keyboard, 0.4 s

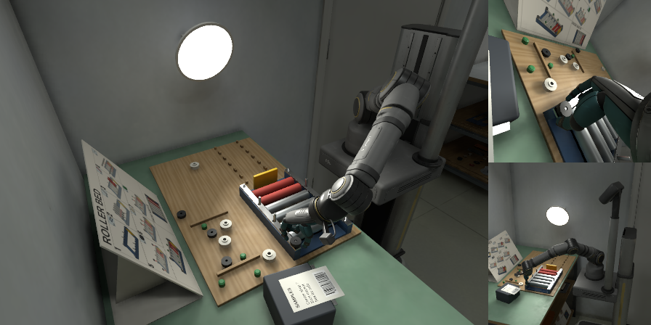R 106 583 516, 0 100 0, -81 0 58, 22, tips 9 15 104, 14 62 105, 6 37 56. Base. Camera 647, -2 55 83, 100 4 0

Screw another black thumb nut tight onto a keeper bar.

> a15 r29 s2 q5 thumb 1 1 0 index -1 0 0 middle 0 -2 5
